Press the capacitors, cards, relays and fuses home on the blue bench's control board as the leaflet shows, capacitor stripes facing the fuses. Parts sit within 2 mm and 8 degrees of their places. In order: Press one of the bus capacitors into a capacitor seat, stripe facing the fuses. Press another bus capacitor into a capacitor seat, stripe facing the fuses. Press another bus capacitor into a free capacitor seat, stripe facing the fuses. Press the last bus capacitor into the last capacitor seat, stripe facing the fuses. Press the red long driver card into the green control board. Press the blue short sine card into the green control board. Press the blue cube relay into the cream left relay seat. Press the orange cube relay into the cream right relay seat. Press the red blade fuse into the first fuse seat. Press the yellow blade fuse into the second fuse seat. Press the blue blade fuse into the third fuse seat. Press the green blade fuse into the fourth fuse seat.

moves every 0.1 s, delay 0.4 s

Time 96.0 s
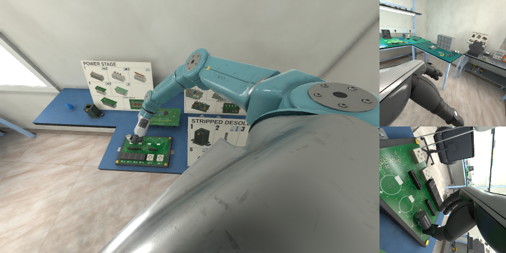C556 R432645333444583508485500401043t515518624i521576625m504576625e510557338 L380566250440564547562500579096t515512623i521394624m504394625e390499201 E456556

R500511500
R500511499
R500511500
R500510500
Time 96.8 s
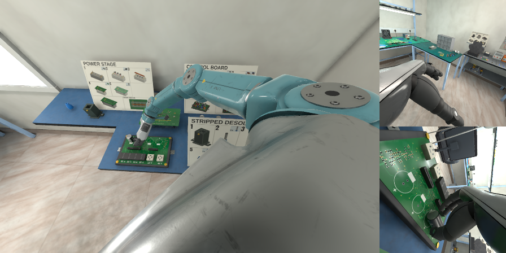C556 R432654333444583508485500401043t515518624i521576625m504576625e507566333 L380566250440564547562500579096t515512623i521394624m504394625e390499201 E456556

hold
Rt500505500i500495500m500494500
Rt500511500i500489500m500489500
Rt500511500i500489500m500488500
Rt500509500i500495500m500494500
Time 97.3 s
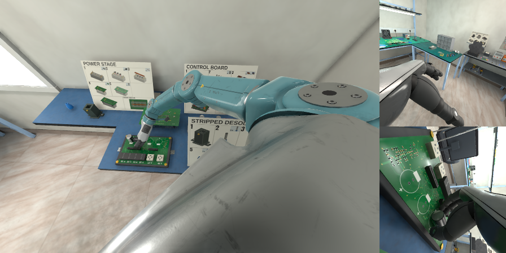C556 R432657333444583508485500401043t515518624i521576625m504576625e507568331 L380566250440564547562500579096t515512623i521394624m504394625e390499201 E456556

Rt500499500i501500500m500499499
Rt501513496i500491497m500495497
Rt502527490i499482494m500490496
Rt504536485i499477491m500487495
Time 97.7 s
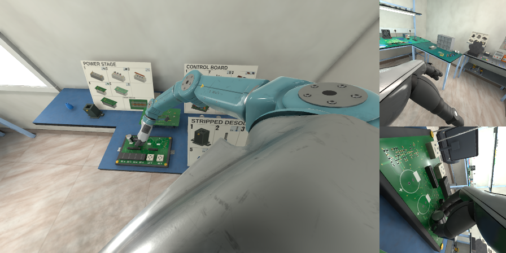C556 R432657332444583508485500401026t515525624i521566626m504566626e507568331 L380566250440564547562500579096t515512623i521394624m504394625e390499201 E456556

R500498500t504535485i499477491m501487495
R500495500t504536484i499476490m501485494
R500491500t503535485i498476491
R500488501t503533486i498478491m500486495
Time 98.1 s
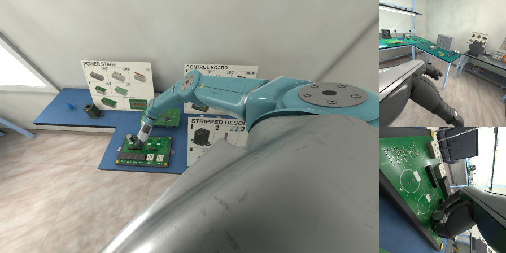C556 R432657333444583508485500401023t516527624i521565625m504566625e507568331 L380566250440564547562500579096t515512623i521394624m504394625e390499201 E456556

R500485500t502530488i498480493m500487496
R500481500t502528489i499482493m500489496
R500480500t502526491i500483494m501490496
R500481500t501524492i500484495
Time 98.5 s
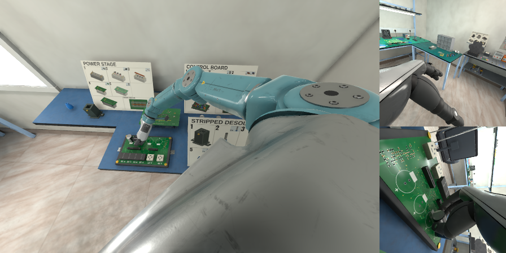C556 R432654332444583509485500401022t516528624i521565625m504566625e507566333 L380566250440564547562500579096t515512623i521394624m504394625e390499201 E456556

R500486500t501523492i500485495m501491496
R500493500t501522493i499486496m500491497
Rt500521493
Rt500522493
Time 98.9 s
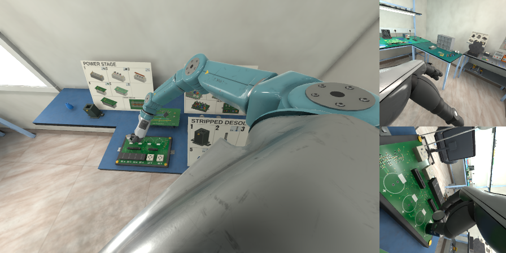C556 R431646333444583509485500401023t516527624i521565625m504565625e510559337 L380566250440564547562500579096t515512623i521394624m504394625e390499201 E456556

hold
R500499500500503500500
R500498500500510499500
R500496501499517498500
